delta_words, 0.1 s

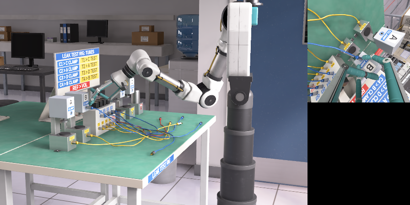R -268 386 2029, -73 68 8, -68 -73 7, 49, tips 0 53 154, 17 9 200, -18 10 200. Base. Camera 562, 0 18 98, 100 0 0

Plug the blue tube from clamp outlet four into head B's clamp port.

R down 2 cw 2 tipright 1 close 1t500500500i500500500m500500500 B500500500
